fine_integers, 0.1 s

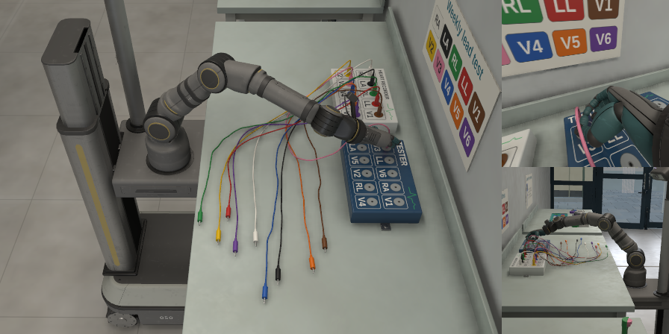R 681 -134 932, 48 61 -63, 79 -62 1, 0, tips 15 33 87, 16 46 88, 5 36 61. Base. Camera 332 -1189 1917, -1 69 -72, 100 1 -1
68097,-13439,93225,-22875,-11189,-10865,0,1517,3276,8716,1618,4607,8812,518,3639,6074,0,0,0

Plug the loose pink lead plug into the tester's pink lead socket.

68473,-12973,92882,-22872,-11187,-10872,506,1460,2601,8970,1471,5254,9126,492,3642,6276,-6,3,0
